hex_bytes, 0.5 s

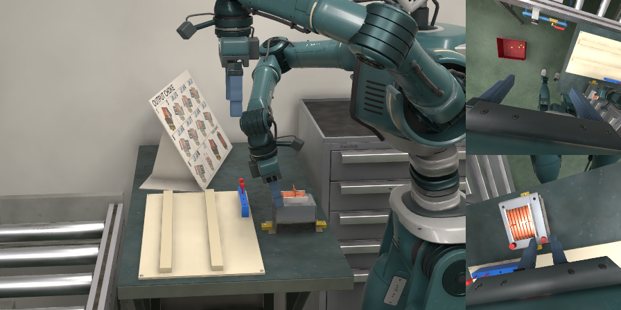R 103 704 1777, 26 96 5, 7 3 -100, 26. L -2 346 1354, 0 100 0, -7 0 100, 110. Base. Camera 788, 0 31 95, 100 1 0

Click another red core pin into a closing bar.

80C789700800800800C3A800800800800800800000800800800
